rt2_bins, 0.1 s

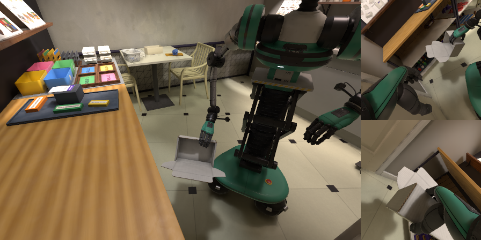R 242 -302 575, 34 -13 -93, 91 28 30, 61, tips 15 4 125, 21 80 125, 4 81 125, -12 81 122, -28 95 107. L 323 161 868, 1 0 -100, -57 82 0, 73, tips 15 -3 125, 21 -90 126, 4 -90 126, -13 -91 122, -27 -92 108. Base. Camera 1014 -91 1291, -74 -37 -57, -45 89 0

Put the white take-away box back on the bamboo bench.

0 128 129 137 132 118 121 132 128 128 128 128 128 128 128 128 128 128 128 128 127 135 126 128 128 128 128 128 128 62 128 128 128 128 128 128 128 128 128 128 128 128 128 128 128 128 128 128
